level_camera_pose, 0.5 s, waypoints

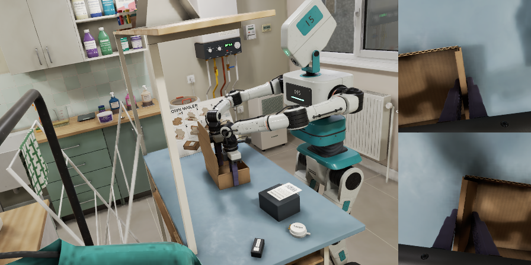R 2 741 1470, 0 100 0, 25 0 -97, 29. L 60 751 1256, 1 100 -6, 25 -6 -97, 12. Base. Camera 773, -5 36 93, 99 15 0
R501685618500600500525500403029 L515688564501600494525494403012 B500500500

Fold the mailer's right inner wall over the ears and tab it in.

R500687620500600500525500403009 L515690564503599490525490404006
